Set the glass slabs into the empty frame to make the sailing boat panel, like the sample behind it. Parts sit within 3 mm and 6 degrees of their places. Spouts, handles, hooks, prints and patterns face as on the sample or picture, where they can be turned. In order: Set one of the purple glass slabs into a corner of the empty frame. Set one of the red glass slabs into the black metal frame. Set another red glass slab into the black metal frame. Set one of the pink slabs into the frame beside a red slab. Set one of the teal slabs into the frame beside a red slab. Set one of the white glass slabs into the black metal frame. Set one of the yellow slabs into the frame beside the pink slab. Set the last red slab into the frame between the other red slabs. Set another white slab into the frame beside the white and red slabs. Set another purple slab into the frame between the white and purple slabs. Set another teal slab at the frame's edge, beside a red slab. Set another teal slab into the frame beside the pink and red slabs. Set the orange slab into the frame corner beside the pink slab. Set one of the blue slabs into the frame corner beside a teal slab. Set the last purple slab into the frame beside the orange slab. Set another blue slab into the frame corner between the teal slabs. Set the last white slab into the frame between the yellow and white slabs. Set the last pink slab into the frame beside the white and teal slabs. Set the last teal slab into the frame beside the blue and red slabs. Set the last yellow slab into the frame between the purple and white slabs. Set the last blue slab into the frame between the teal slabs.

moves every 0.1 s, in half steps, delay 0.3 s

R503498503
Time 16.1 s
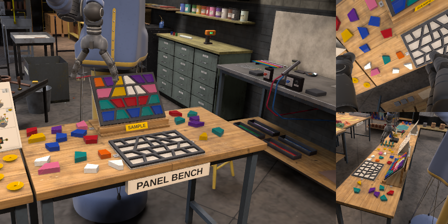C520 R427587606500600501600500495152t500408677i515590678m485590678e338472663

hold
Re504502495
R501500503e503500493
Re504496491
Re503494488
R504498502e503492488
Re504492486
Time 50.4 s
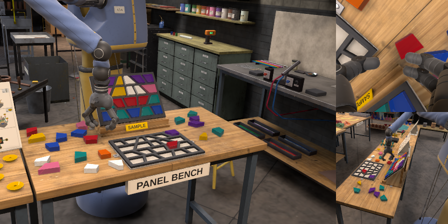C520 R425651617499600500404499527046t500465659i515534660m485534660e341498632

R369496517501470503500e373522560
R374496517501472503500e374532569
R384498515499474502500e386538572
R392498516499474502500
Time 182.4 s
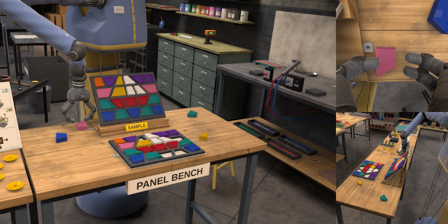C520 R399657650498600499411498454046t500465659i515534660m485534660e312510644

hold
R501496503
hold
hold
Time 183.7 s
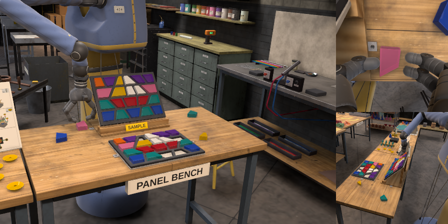C520 R400657651498600499412498453046t500465659i515534660m485534660e312511644

R502514512e497516501
R501514507e497514501
R500514504e497516503
R499508502e496514505
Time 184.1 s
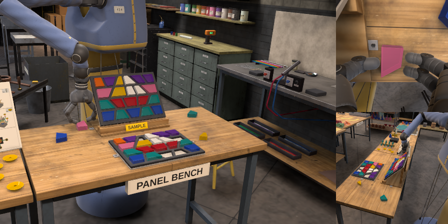C520 R400660653498600499411498454046t500465659i515534660m485534660e312514644

R498502504e494506504
R501498503
hold
hold
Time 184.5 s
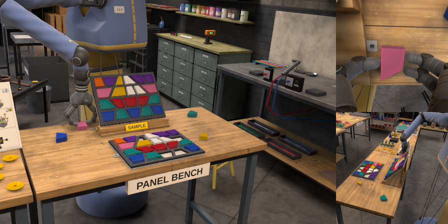C520 R400663653498600499411498454046t500465659i515534660m485534660e312517644

R500496504500502500500
hold
Rt500507500i500492500m500491500
R499498502t500500501i500499500m500499500
Rt500504499i500495499m500495499
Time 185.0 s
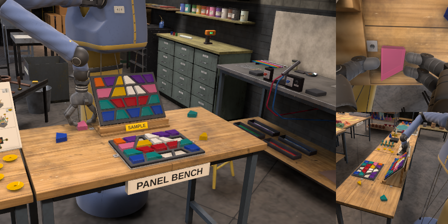C520 R400663653498600499411498455046t500465659i515534660m485534660e312517644

Rt500501500i500499500m500499500
Rt500505498i500497499m500496499
Ri500497499
Rt500505498i500496499m500496499
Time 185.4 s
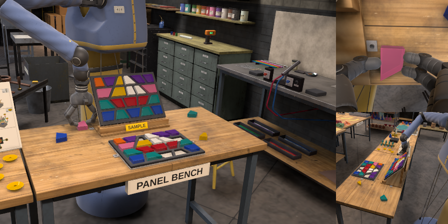C520 R400663653498600499411498455039t500468659i515530660m485530660e312517644

hold
Rt500506497i500495498m500495498
Rm500494498
R501494503t500507497i500494498
R501486503
R497476501500504500500e475506513
R493468497500512500500t500509497i500493498m500493498
R482468480498532499500
R476472453498560499500t500510496i500492497m500492497
R482480428500582500500
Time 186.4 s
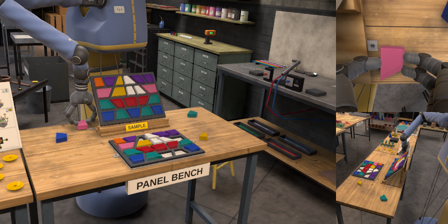C520 R400660652498600500410498457039t500468659i515530660m485530660e309517646

R508478402500596500500
R539472395500600500500e540494476
R563468405500598500500e560492464
R580472421497594501500e573496459
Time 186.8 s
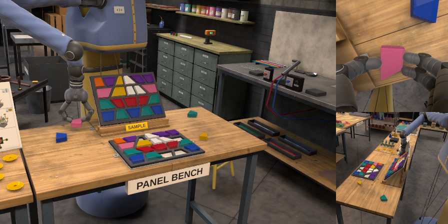C520 R396655640498600500400498504039t500469659i515530660m485530661e306516648

R588482439497592501500e582504458
R595490453498592499500e586506460
R600496468498590499500
R601496481498586499500
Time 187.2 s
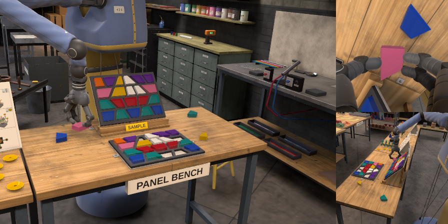C520 R413650619499600502434497575039t500469659i515530660m485530661e321515640

R601494492498584499500
R598496504498582499500e583518476
R597496512498580499500e587508478
R599496517498582499500e588508480
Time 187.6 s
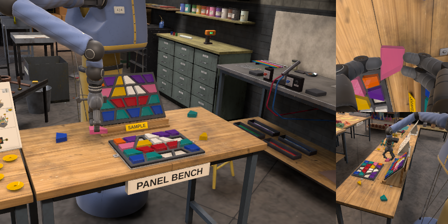C520 R431650613500600503486497599039t500469659i515530660m485530661e339518633

R597496521498582499500e580518485
R600496526498584499500e578524489
R599496528498584499500e577528493
R603494530499586497500e582528495
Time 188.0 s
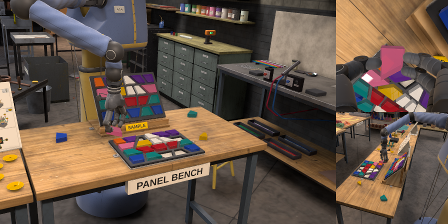C520 R453650614500600502545498589039t500469659i515530660m485530661e358520628

R600496531499586497500e583528498
R602496531499588497500e591532501
R604496532500590500500e594530504
R606496531500590500500e594532509
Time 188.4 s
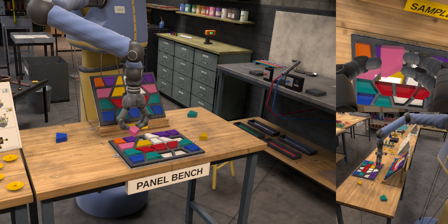C520 R474650620501600501589498545039t500469659i515530660m485530661e375525627

R607496525499590497500e597532512
R608498521498592499500e601534518
R605504518498594499500e604526521
R595508511498590499500e602496521
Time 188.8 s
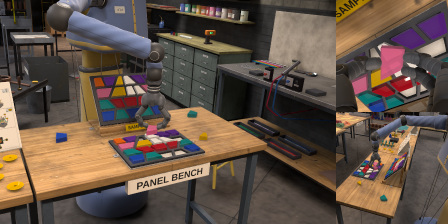C520 R497650625501600500598499481039t500469659i515530660m485530661e396531628

R578508504499578497500e587492519
R548506500498552499500e552504515
R521508502498528499500
hold
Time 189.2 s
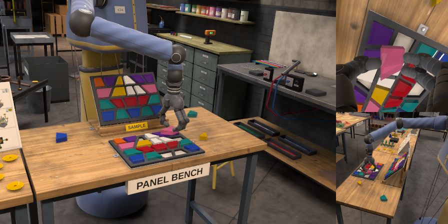C520 R519652627501600499565499424039t500469659i515530660m485530661e417533632

hold
hold
hold
hold
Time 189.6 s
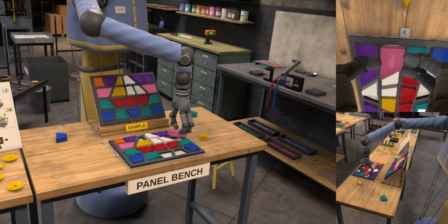C520 R523653627501600498549498413039t500469659i515530660m485530661e420534633

R500496504
hold
hold
R498498504
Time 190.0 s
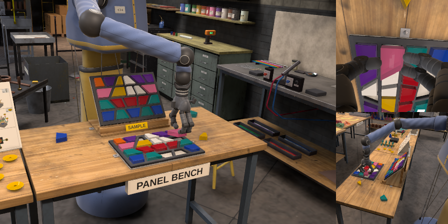C520 R523653627501600498549498413039t500469659i515530660m485530661e420534633

R498502504
R499506502
R499506502
R497508501
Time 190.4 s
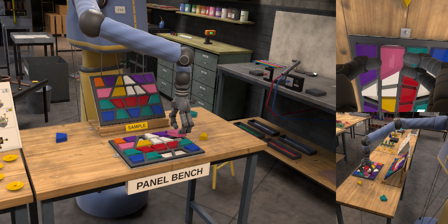C520 R523654627501600498549498413039t500469659i515530660m485530661e420534633

R497508501
R497510501
R497510501
R497510501
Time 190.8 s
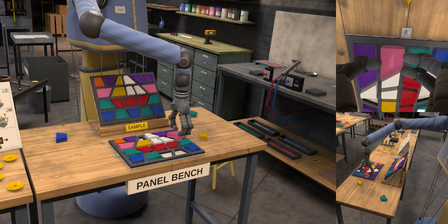C520 R523657627501600498549498413039t500469659i515530660m485530661e420536634

R498510504
R498508504
R500504504
hold
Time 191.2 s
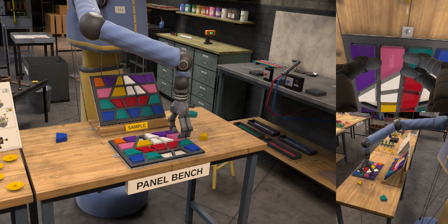C520 R522660627501600498549498413039t500469659i515530660m485530661e420538634

hold
R499500502
hold
Rt500508497i500493498m500493498
R498502504t500503499i500498499m500498499
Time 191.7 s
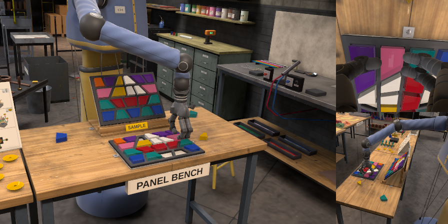C520 R522660627501600499549499413039t500469659i515530660m485530661e420538634

Rt500499500i500501500m500501500
Rt500497500i500502500m500502500
Rt500495501i500504500m500504500
R501492503i500503500
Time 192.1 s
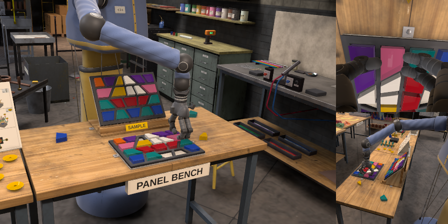C520 R522660627501600499549499413039t500469659i515530660m485530661e420538634

R500480504t500496501
R502468516498496499500
R506458533500492500500e503480497
R515460563500484500500t500501500e517478501
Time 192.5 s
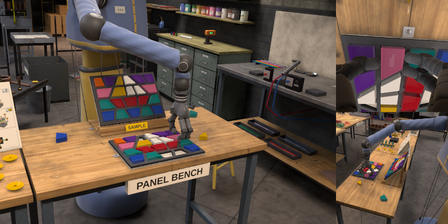C520 R523660627501600499549499413046t500465659i515533661m485534661e420538634

R523466590500478500500m500499499
R529480614500474500500
R531492623500474500500
R533496630502472501500e559496520
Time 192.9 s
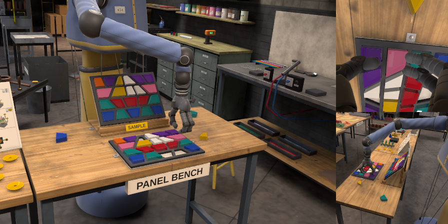C520 R525652639502600498559498419047t500465659i515534660m485534661e422533634

R531498628502472501500e569474522
R533496630500472500500e572478525
R532496632500472500500e571498532
R532498632502472501500e568510535
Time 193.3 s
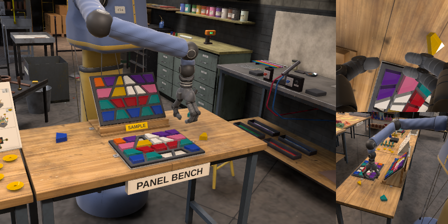C520 R531651662502600499572498431046t500465659i515534660m485533660e433531637

R533496629502472501500e570514540
R530504631502472501500e576518547
R530510627500474500500e576520551
R528518611500476500500e569514548
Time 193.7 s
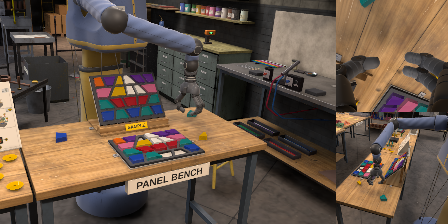C520 R539651692502600499586498450046t500465659i515534660m485533660e449532644

R522520589500478500500e561486541
R514516556500484500500e544480529
R507510531501492498500e522494515
R500506511
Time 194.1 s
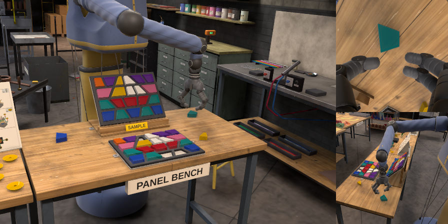C520 R545655716502600499594498466046t500465659i515534660m485533660e464532655

R498500504
hold
hold
R500506500499498502500
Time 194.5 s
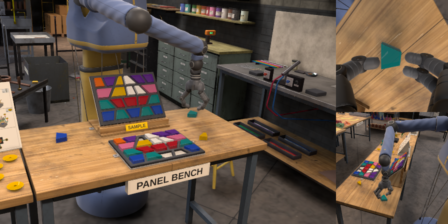C520 R546657719502600499595498469046t500465659i515534660m485533660e467531656

R497514497
R495520496500500500500
R497520497
R498516499
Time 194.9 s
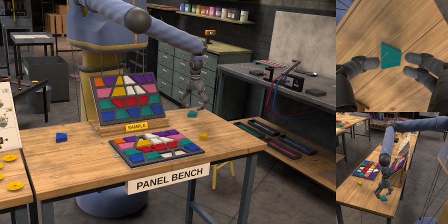C520 R546658719502600499596498470046t500465659i515534660m485533660e467532657

R499510502
hold
R500500504
hold
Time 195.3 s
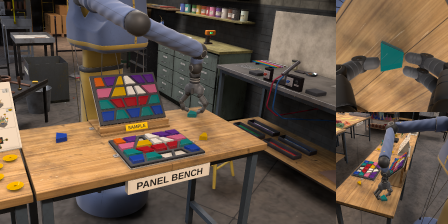C520 R545662718502600499595498470046t500465659i515534660m485533660e466535657

R499498502
hold
hold
R499498502
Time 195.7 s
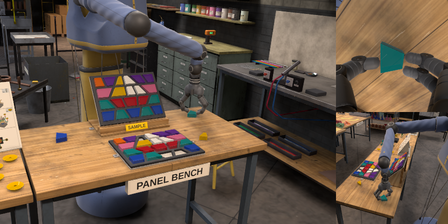C520 R545663718502600499595498470046t500465659i515534660m485533660e466535657

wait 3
Rt500507499i500495499m500495500
Rt500510499
Rt500506500i500495500m500495500
Rt500499500i500499500m500499500
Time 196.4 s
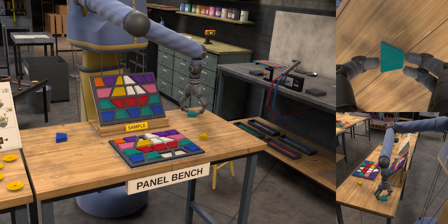C520 R545663718502600499595498470041t500468659i515532660m485531660e466535657

R499500502t500502498i500497498m500496498
Rt500506496i500494497m500494497
Rt500509496i500493497m500492497
hold
Rt500510496
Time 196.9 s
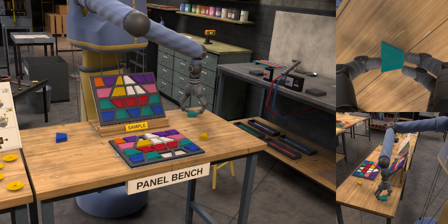C520 R545663718502600499595498470039t500469659i515531660m485530660e466535657

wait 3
R501494503
R501486503
R500472500500498500500
R497460492500492500500e494470489
R495452470500478500500e486458481
R490452440500460500500e468448467
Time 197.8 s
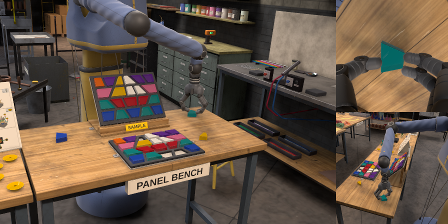C520 R545659717502600499596498471039t500469659i515531660m485530660e466534656

R486462408500444500500e452446459
R481476384499434502500e446450458
R480486370499430502500e444454462
R480494366500430500500e444460464
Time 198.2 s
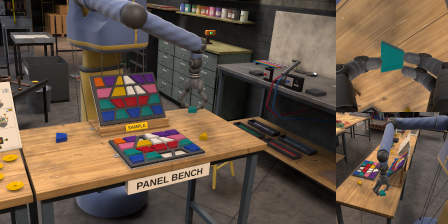C520 R542651702502600500600498504039t500469659i515531660m485530660e459523650

R481494364500428500500e452462469
R476498365499428502500e458468476
R479492363498428499500e463464478
R478496365498428499500e471468486
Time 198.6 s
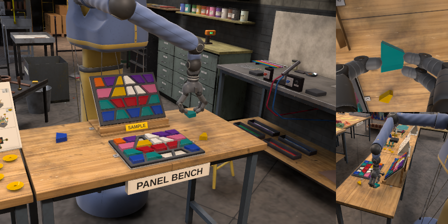C520 R538650673501600502584498554039t500469659i515531660m485530660e448513642

R478494365498428499500e482470492
R477498367497428501500e491478496
R480492366497430501500e496480498
R478496370497430501500e506486502
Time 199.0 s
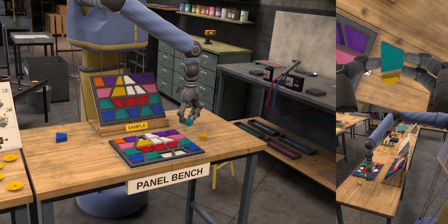C520 R533650647501600502551497586039t500469659i515531660m485530660e441505639

R480496366498428499500e518490510
R480502370498428499500e525500513
R481508379497430501500e526520511
R485504396496438498500e515542506
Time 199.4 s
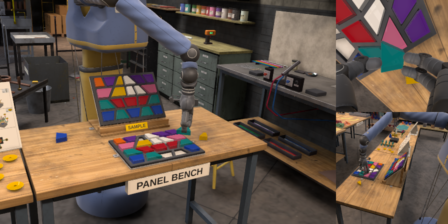C520 R529650618500600503501497600039t500469659i515531660m485530660e441500639

R488512430498452499500e508556501
R488512460497470501500e509548504
R494512489497486501500e510538502
hold
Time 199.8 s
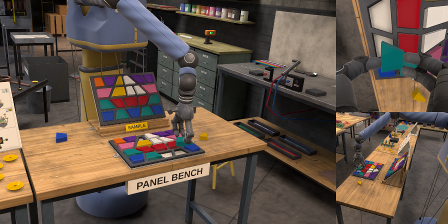C520 R525652594499600503457497590039t500469659i515531660m485530660e443505640

hold
R500496506498500499500
R500496504
hold
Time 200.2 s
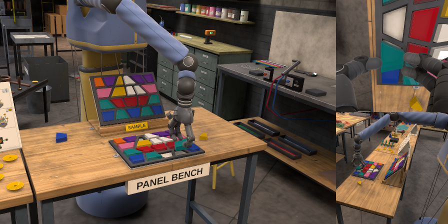C520 R524654593499600502451498587039t500469659i515531660m485530660e443508639

R501500503
R499506502
R499512502e509538504
R501516503e507544505
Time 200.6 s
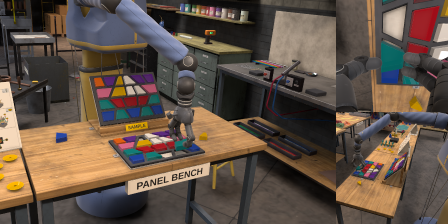C520 R524655593499600502451498587039t500469659i515531660m485530660e443509639

R498518504e509544504
R498518504e511540505
R499510502e509534504
R500510506e507534505
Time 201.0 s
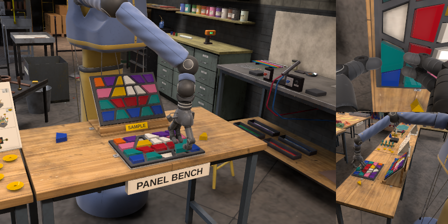C520 R525659593499600502451498587039t500469659i515531660m485530660e443514639

R499502502e507526505
hold
R498496504
hold
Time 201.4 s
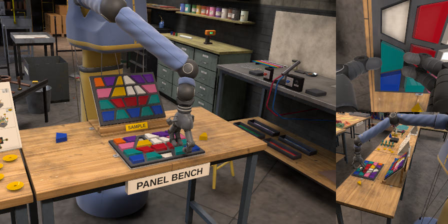C520 R525661592499600502451498587039t500469659i515531660m485530660e442518639

hold
R499498502t500505498i500496499m500496499
R499500502t500500499i500499500m500499500e508524506
Rt500498500i500502500m500502500e511524505
R498498504t500497500i500503500m500503500
R498490504t500497500i500504500m500504500
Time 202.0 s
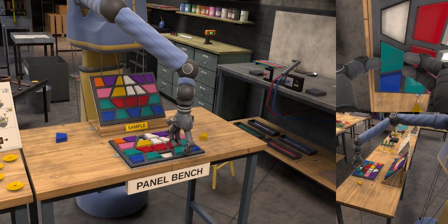C520 R525661592499600502451498587039t500469659i515531660m485530660e442519639

R500478506500498500500t500497500i500502500m500502500e504506500
R504464510500486500500e504496500
R511460522499468502500e509494504
R523460540499442502500e516486509
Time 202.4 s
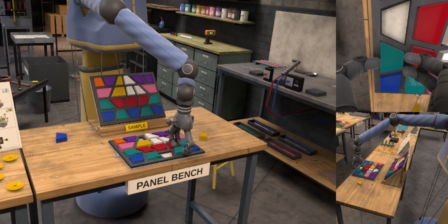C520 R525660592499600502451498587045t500466659i515533660m485533660e440519639

R533468555500418500500
R543476568500402500500
R548488576499398502500
R551494582499394502500
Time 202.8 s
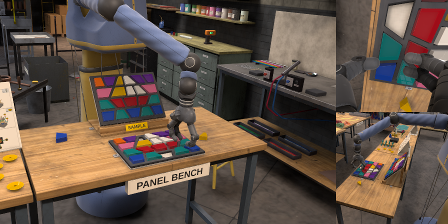C520 R528653598499600501426498567046t500465659i515533660m485534660e441513639

R549496581502394501500
R549496581502394501500
R547496580500394500500e566462545
R548502583500392500500
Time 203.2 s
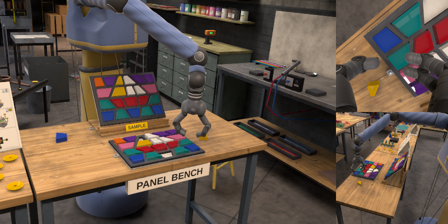C520 R538651614498600499400498496046t500465659i515533660m485534660e453504645

R547506580500394500500
R542516571500402500500e546512534
R533518555500414500500e518542510
R520520536500438500500e506550500
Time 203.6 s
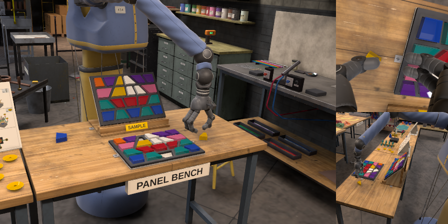C520 R548652630498600499433498426046t500465659i515533660m485534660e467495655

R509514519500466500500e500544496
R504506510500486500500
hold
hold
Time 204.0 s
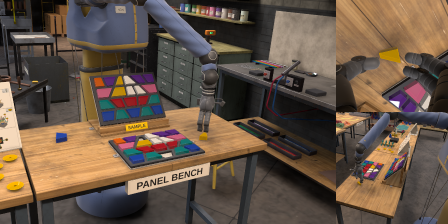C520 R555656640499600498482498402046t500465659i515533660m485534660e469502656

hold
R499500502500492500500
R497504501500484500500
R497508503500478500500
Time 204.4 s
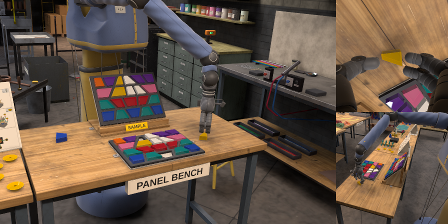C520 R555657641499600498485498401046t500465659i515533660m485534660e469503656

R496510505498476499500
R496514505498482499500
R498516504500490500500
R499512502
